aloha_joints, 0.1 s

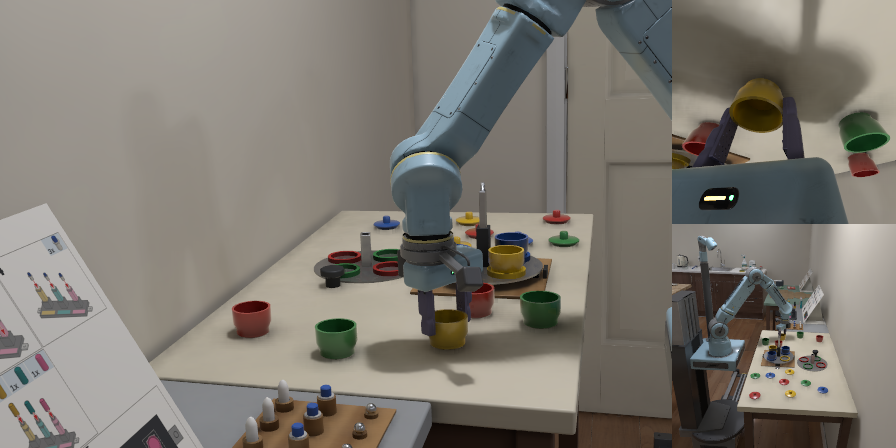R joints -25 32 1 112 -12 43 50, 481 199 895, -1 -1 -100, 57 82 -1, 52. Torso joints 489. Base. Camera 267 1208 1287, 31 -92 -24, -95 -30 -6
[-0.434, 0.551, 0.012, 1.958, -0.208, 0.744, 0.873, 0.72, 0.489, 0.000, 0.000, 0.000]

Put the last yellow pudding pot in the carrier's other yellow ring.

[-0.407, 0.517, 0.012, 1.953, -0.220, 0.790, 0.833, 0.59, 0.489, 0.000, 0.000, 0.000]
